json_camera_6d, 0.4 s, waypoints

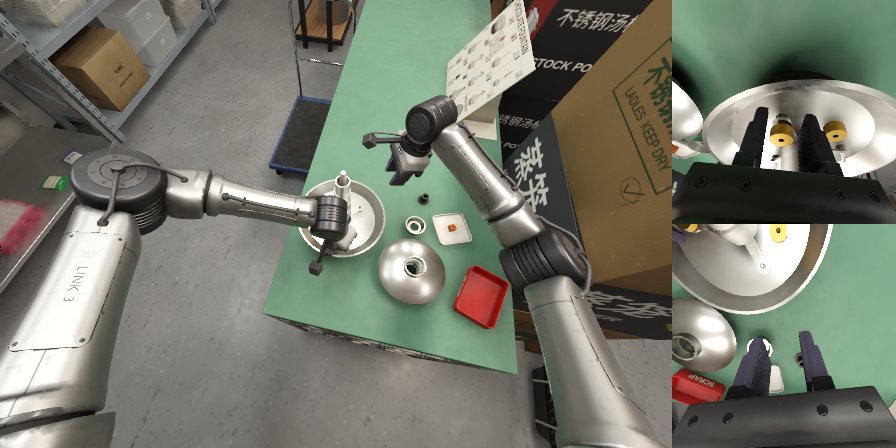R 152 -126 644, -19 45 87, -14 -89 42, 33. L 6 37 676, 11 28 95, -82 -52 25, 34. Base. Camera 716, 0 -43 -90
{"right": {"position": [0.152, -0.126, 0.644], "rotation": [-0.971, 0.045, -0.234, -0.144, -0.894, 0.424], "gripper": 0.033}, "left": {"position": [0.006, 0.037, 0.676], "rotation": [-0.568, 0.805, -0.171, -0.815, -0.522, 0.250], "gripper": 0.034}, "base": [0.000, 0.000, 0.000]}

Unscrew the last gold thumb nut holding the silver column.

{"right": {"position": [0.152, -0.126, 0.644], "rotation": [-0.971, 0.045, -0.233, -0.144, -0.894, 0.425], "gripper": 0.033}, "left": {"position": [0.001, 0.033, 0.678], "rotation": [-0.882, 0.472, -0.011, -0.439, -0.810, 0.389], "gripper": 0.034}, "base": [0.000, 0.000, 0.000]}
